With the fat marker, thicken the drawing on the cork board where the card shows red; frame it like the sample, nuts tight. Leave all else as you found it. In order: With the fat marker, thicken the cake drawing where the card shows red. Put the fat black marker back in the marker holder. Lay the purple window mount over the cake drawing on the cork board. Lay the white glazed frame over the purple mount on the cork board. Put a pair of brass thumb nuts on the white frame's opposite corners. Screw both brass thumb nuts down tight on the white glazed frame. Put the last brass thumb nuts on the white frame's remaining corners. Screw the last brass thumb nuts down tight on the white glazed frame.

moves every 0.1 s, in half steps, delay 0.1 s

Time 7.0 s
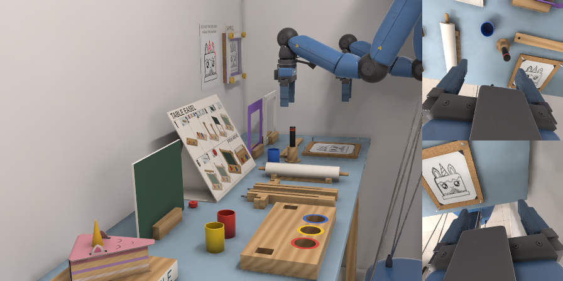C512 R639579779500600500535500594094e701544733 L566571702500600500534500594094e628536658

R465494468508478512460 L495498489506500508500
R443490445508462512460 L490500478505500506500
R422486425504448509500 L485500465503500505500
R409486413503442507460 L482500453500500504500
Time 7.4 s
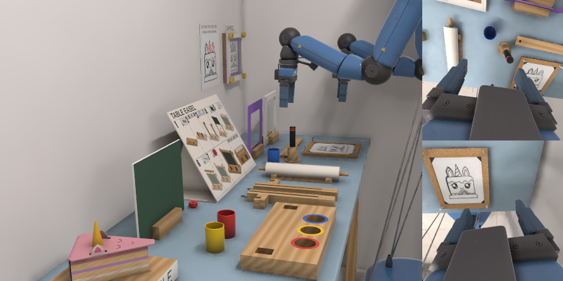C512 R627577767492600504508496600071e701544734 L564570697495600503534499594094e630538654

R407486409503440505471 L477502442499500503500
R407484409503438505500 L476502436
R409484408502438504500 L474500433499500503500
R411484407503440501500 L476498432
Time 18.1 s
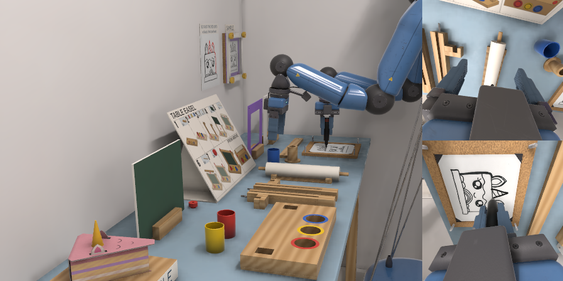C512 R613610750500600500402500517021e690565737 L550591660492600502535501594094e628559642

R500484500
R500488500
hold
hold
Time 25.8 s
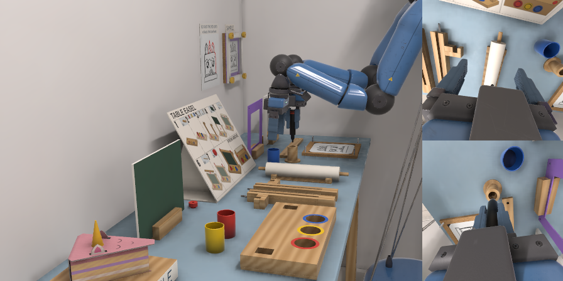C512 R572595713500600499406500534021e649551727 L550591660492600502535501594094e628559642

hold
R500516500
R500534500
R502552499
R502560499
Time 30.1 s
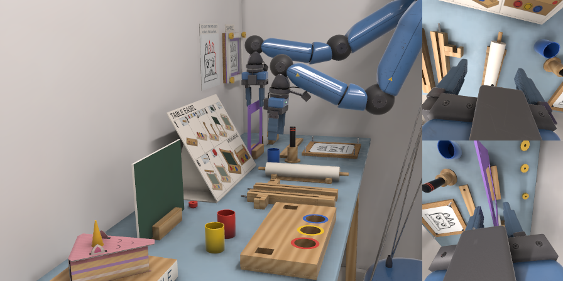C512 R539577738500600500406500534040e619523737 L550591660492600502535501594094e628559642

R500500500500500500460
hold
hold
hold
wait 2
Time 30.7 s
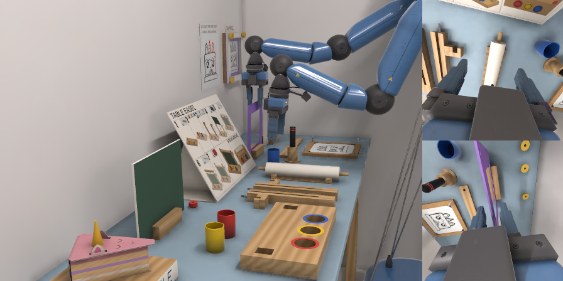C512 R539577738500600500406500534015e619523737 L550591660492600502535501594094e628559642

hold
hold
R502500499
hold
hold
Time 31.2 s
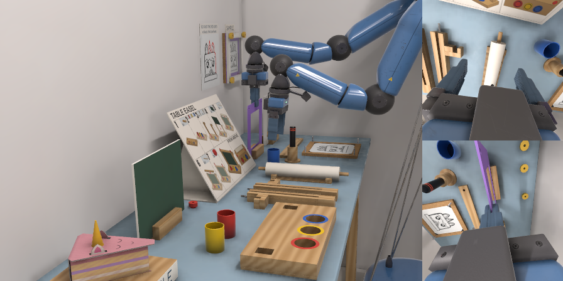C512 R539577738499600500406499534002e620523737 L550591660492600502535501594094e628559642

hold
R502474499
R502446499
R505438502502498504500
R512448503503500510500
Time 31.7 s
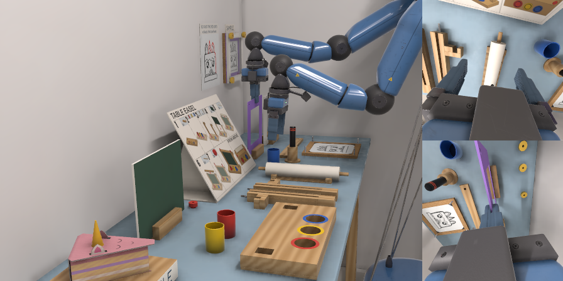C512 R539570738499600500406499534002e620523737 L550591660492600502535501594094e628559642

R524464504508500521500
R533478509511500528500
R535490508509500529500
R530494508509500524500
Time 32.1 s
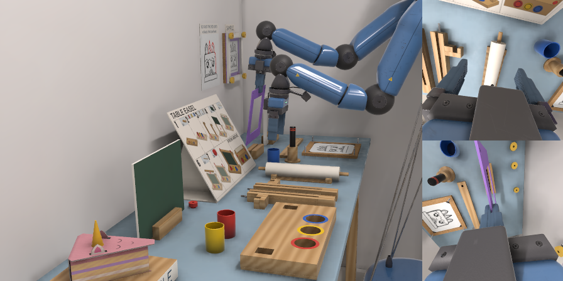C512 R544563739485599506407484533002e628534736 L550591660492600502535501594094e628559642

R518498505508500516500
R505500502
hold
hold
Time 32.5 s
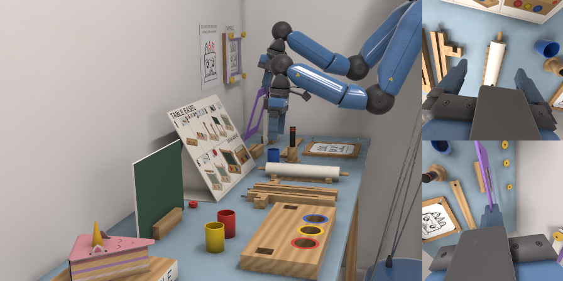C512 R548562740472595510410470532002e636542735 L550591660492600502535501594094e628559642

hold
B494500500
B481500500
B465500500
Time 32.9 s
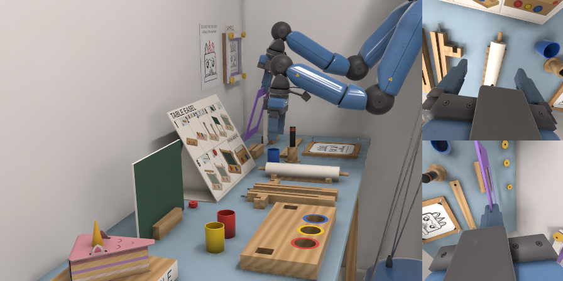C512 R549563740473596510410471532002e639542734 L551592660493600501535501594094e631559641

B453500500
B448501500
B452501500
B462501500
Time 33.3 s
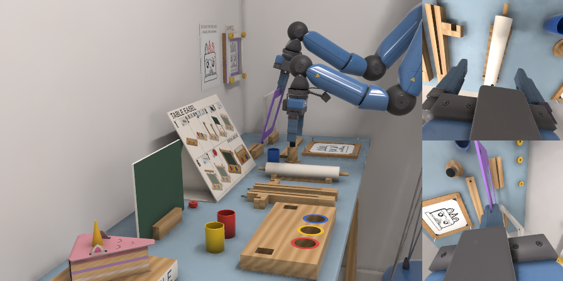C512 R570562732472595510410470532002e659542726 L571591652492600502535501594094e651559633

B478500500
hold
hold
hold
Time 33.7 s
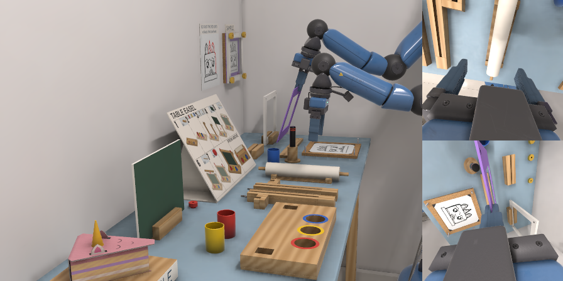C512 R578561729472595511410470532002e665542724 L580590649491600502535501594094e657559631

hold
hold
hold
hold
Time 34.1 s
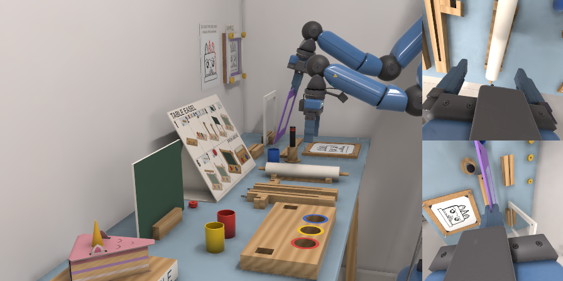C512 R576563730473596510410471532002e664542725 L577591650492600502535501594094e656559632

hold
hold
hold
R508504503506504508500
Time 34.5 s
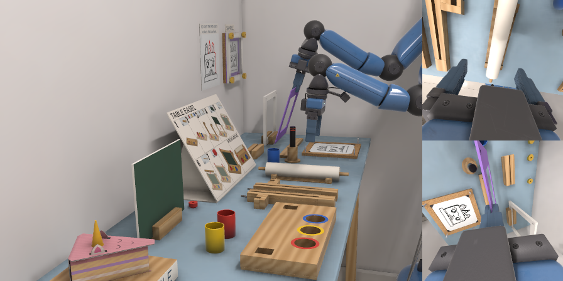C512 R576563730473596510410471532002e664542724 L578591649492600502535501594094e656559631

R517510507512508516500
R526520512518512524500
R531526514524514531500
R538530515525512534500
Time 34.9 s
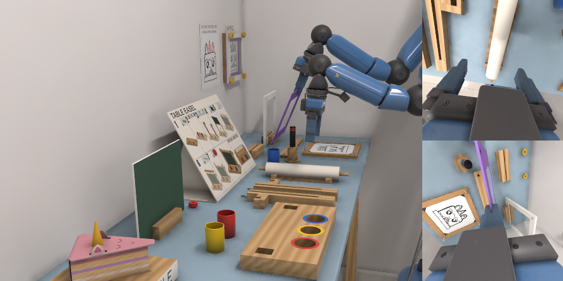C512 R581566732460589523418455534002e677552722 L578591649492600502535501594094e656559631

R545532514525510537500
R551534509523508538500
R558534505521506539500
R566536504520504541500
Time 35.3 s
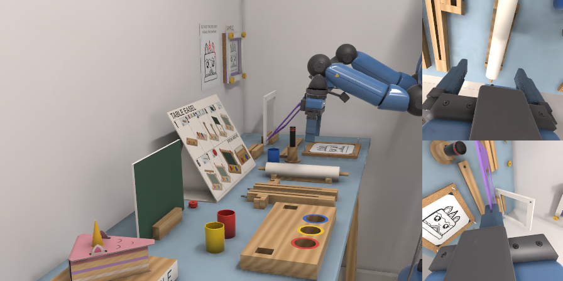C512 R591573734440569541437428529002e703562722 L578591649492600502535501594094e656559631

R572540503518502542500
R580546501517498541500
R584552499516494541500
R587558500513490540500
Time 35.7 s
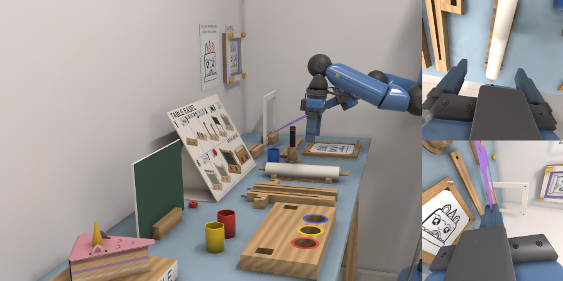C512 R605581734425544549460410519002e726565726 L578591649492600502535501594094e656559631

R585562501511490537500
R580566506509488533500
R574570511509486529500
R565572515509486522500
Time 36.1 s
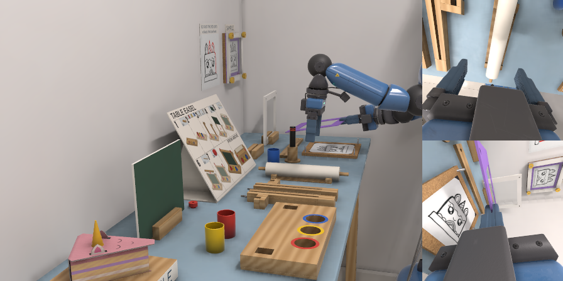C512 R624595735412517544486401508002e748562733 L578591649492600502535501594094e656559631

R555570518509488518500
R538558515508490512500
R521540512505492506500
R508520507502496504500
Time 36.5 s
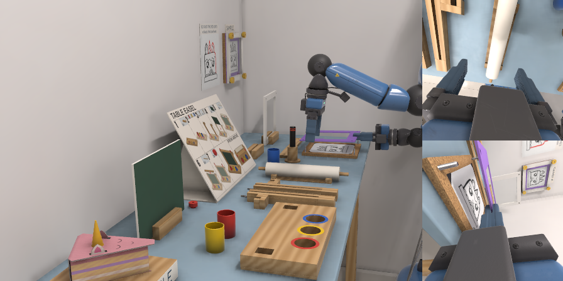C512 R637612738406501535499400500002e752561731 L578591649492600502535501594094e656559631

R504506503
hold
hold
hold
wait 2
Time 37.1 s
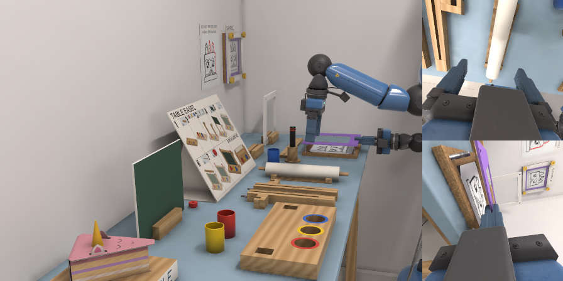C512 R638614739406500534500400500002e752561731 L578591649492600502535501594094e656559631

R500498500
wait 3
R504502498
R505506496
R503510496501498502500
R500510500
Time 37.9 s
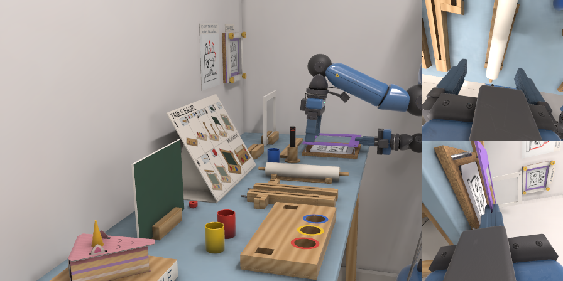C512 R639615739406500534500400500002e751561731 L578591649492600502535501594094e656559631

R501510502500500500500
R500510500
R500510500
R500512500
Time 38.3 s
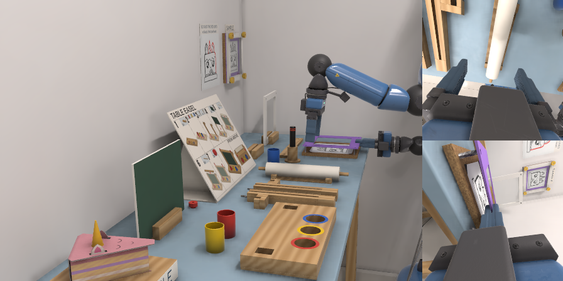C512 R639616739406500534501400500002e750561731 L578591649492600502535501594094e656559631

R500514500
R500516500
R498500501500500500500
hold
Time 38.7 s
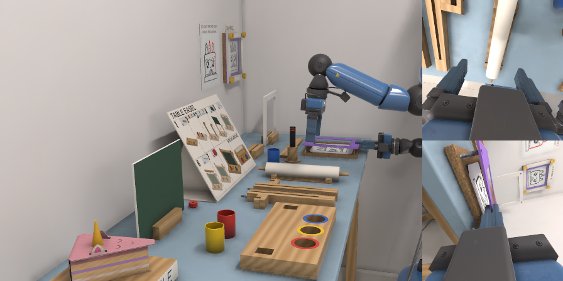C512 R639618739406498534503400503002e749562730 L578591649492600502535501594094e656559631

hold
hold
hold
hold
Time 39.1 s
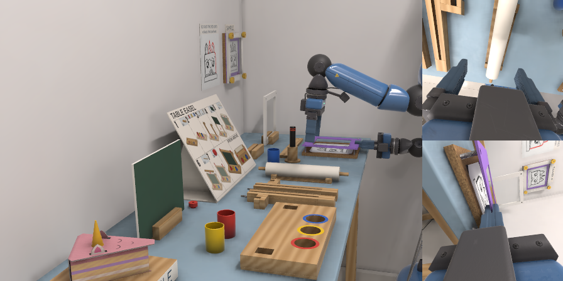C512 R638617739406499534502400502002e749562730 L578591649492600502535501594094e656559631

R502492499
R502484499
R502484499504500498500
R502486499505500496500
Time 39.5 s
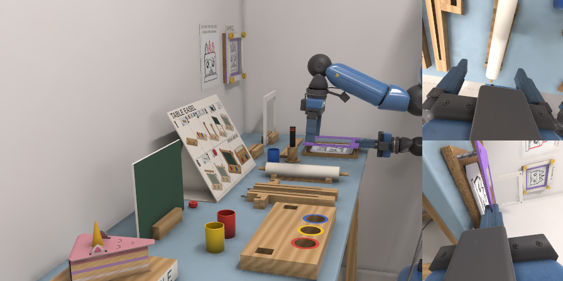C512 R639615739406499534502400502002e751561731 L578591649492600502535501594094e656559631

hold
hold
hold
hold
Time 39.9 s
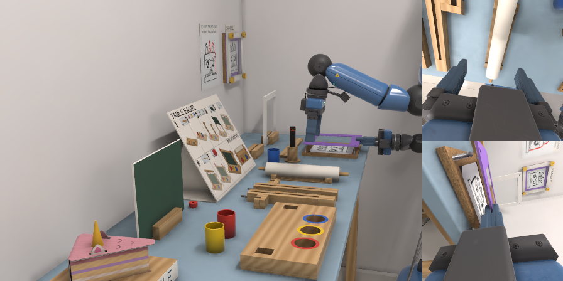C512 R639614739406500534500400500002e752561731 L578591649492600502535501594094e656559631

R500498500
hold
R499502503
R497504504
R498506501
R500508500502502499500
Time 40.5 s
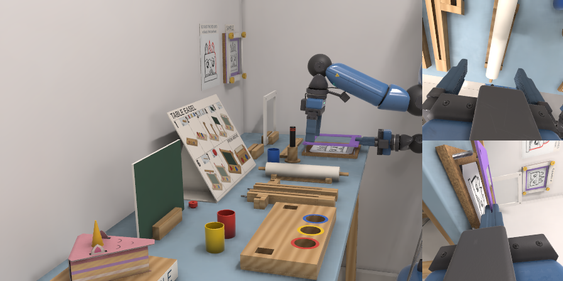C512 R638615739406500534500400500002e751561731 L578591649492600502535501594094e656559631

R500510500
R500510500
R500510500
R500510500
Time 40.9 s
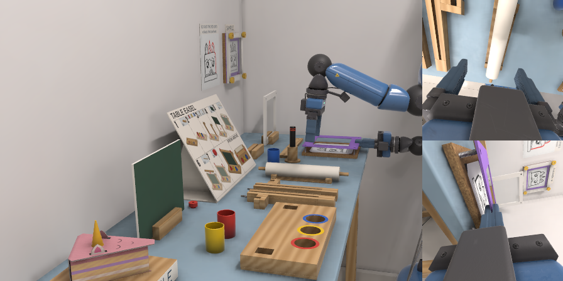C512 R638617739406500534500400500002e750561731 L578591649492600502535501594094e656559631

R500510500
R500510500
R500512500
R500508500498500496500
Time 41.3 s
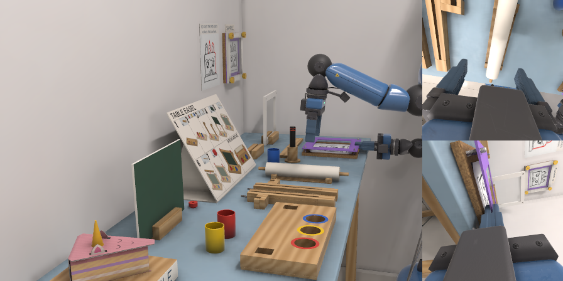C512 R638620739406500534500400500002e748562730 L578591649492600502535501594094e656559631

R500504500496500491500
hold
hold
hold
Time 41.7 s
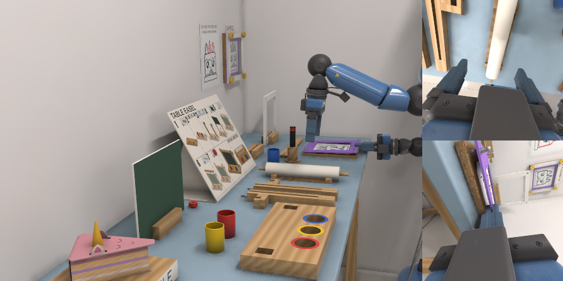C512 R638620739406505534496400502002e749562730 L578591649492600502535501594094e656559631

R502496499
R502492499500500500511
R500492500500500500500
hold
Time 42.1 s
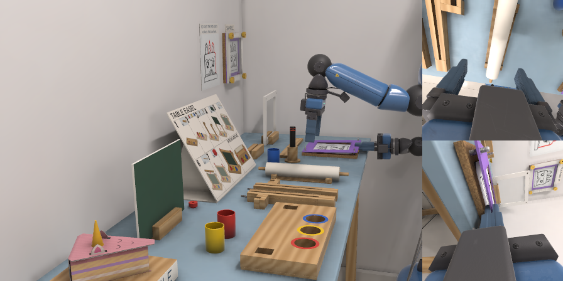C512 R638619739406505534496400501002e750561731 L578591649492600502535501594094e656559631

hold
hold
hold
R502502499
R515502495
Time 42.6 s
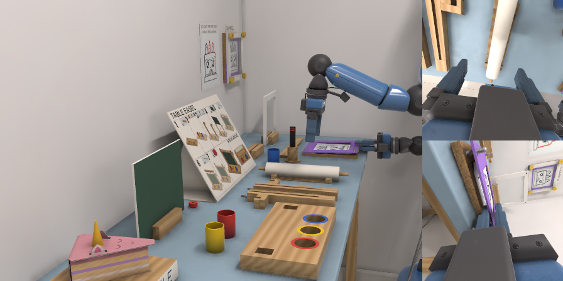C512 R638619739406504535496400501012e750561731 L578591649492600502535501594094e656559631

R531502490
R541502485
R542502486501500497500
R529496495500506491500
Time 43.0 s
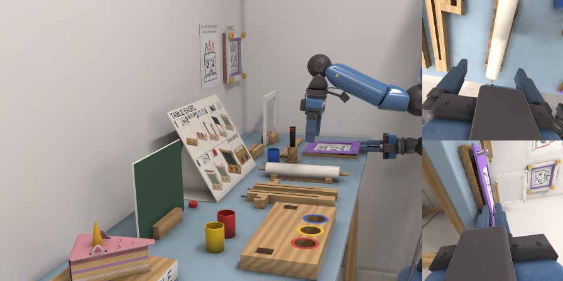C512 R646619736406505534495400501013e753560737 L578591649492600502535501594094e656559631

R508492503498512483500
R494486510496518473500
R484480517494522465500
R472474525493520461500
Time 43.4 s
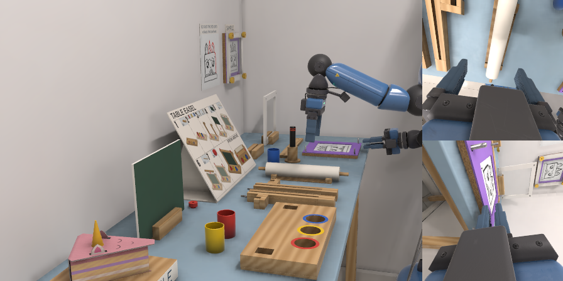C512 R645616738414523546477403506013e756558740 L578591649492600502535501594094e656559631

R460470533490520460527
R450466540488518461500
R441464544486514462500
R431458551484510461500
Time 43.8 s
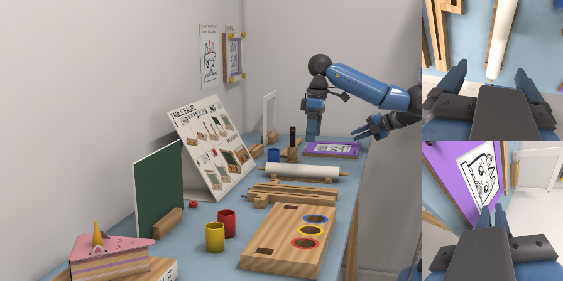C512 R636610746429547553454413517013e754560733 L578591649492600502535501594094e656559631

R424454554481508460500
R422452555479506461500
R421450558480502463500
R422450560479500466500
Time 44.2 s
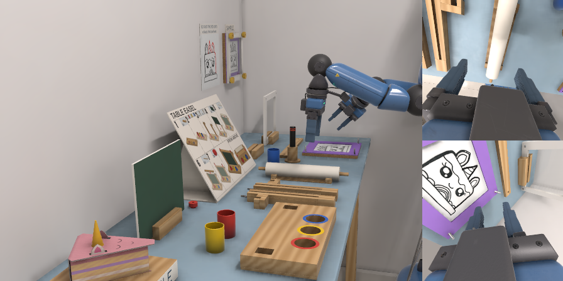C512 R617598760452575546431436533040e724565725 L578591649492600502535501594094e656559631

R425448561477498467500
R427444560477496467500
R428442562475496467500
R430438562473492467500
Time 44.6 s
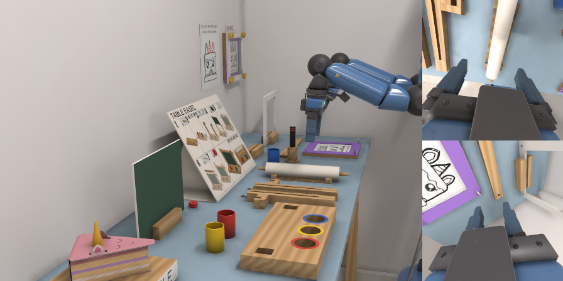C512 R602588772470590532418458540040e698561732 L578591649492600502535501594094e656559631

R435436563474490468500
R443436561473488471500
R453440554474486475500
R467450542479488479500
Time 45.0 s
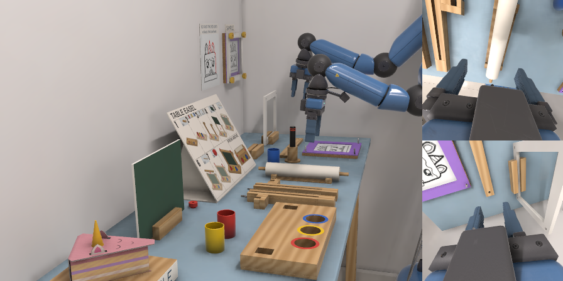C512 R589574786491599510408488538040e668541748 L578591649492600502535501594094e656559631

R479464530484490485500
R489480514492494493500
hold
hold
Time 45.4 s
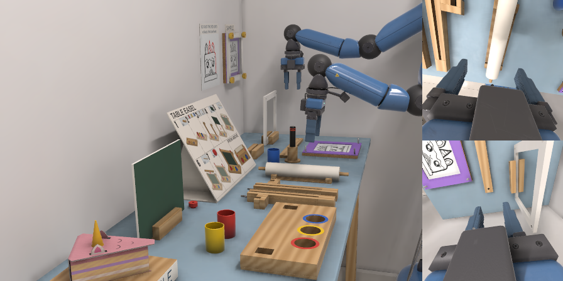C512 R585568791500600500406500533040e656524758 L578591649492600502535501594094e656559631

hold
hold
B503500500
B509500500
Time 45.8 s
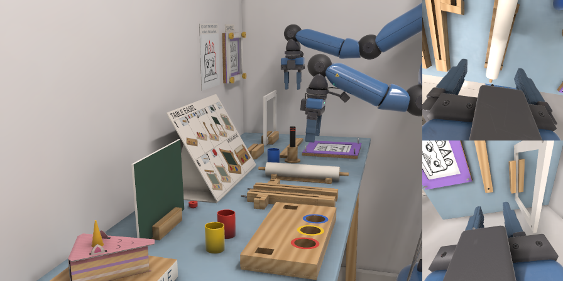C512 R585568791500600500406500533040e656524758 L578591649492600502535501594094e656559631

B516500500
B522501500
B526501500
B528501500
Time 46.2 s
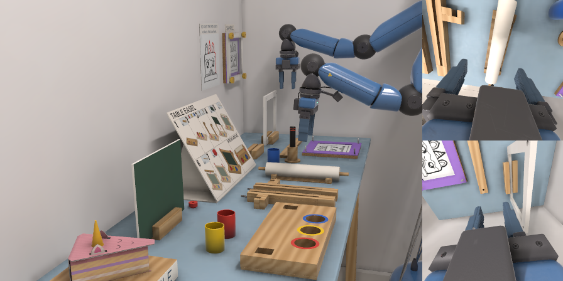C512 R578567793500600500406500533040e650524759 L571591652492600502535501594094e650559633

R500500500 B528500500
B526500500
B522501500
B517501500
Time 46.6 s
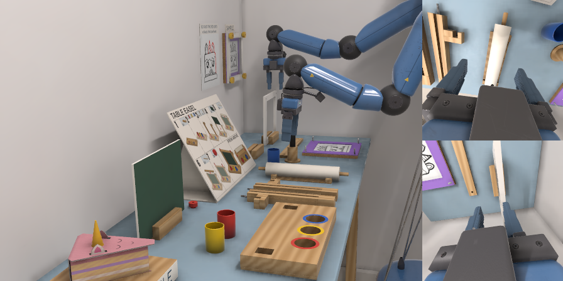C512 R564568798500600500406500533040e636524764 L558591656492600502535501594094e636559638

B511500500
hold
hold
hold
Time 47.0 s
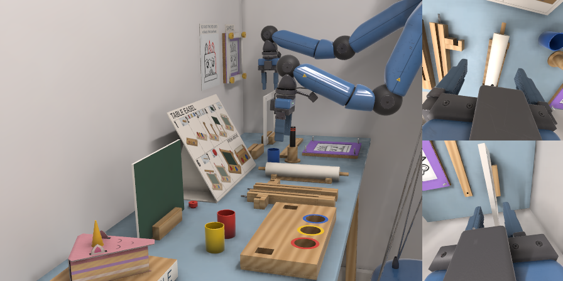C512 R562568799500600500406500533040e633524765 L555591657492600502535501594094e633559639

hold
hold
hold
hold
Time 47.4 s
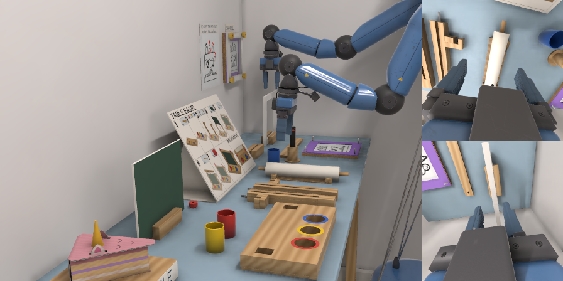C512 R562568799500600500406500533040e633524765 L556591657492600502535501594094e634559639

hold
hold
R501506502500502500500
R498518505
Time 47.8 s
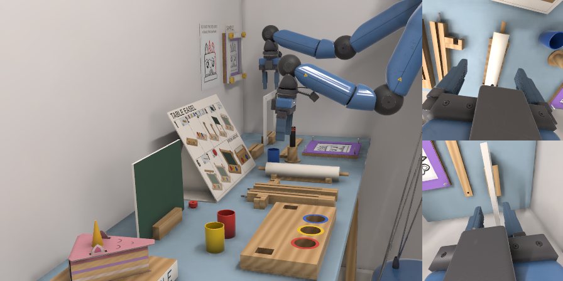C512 R562568799500600500406500534040e633524765 L556591657492600502535501594094e634559639

R496530506500502500500
R497536504
R500530500
R502518499
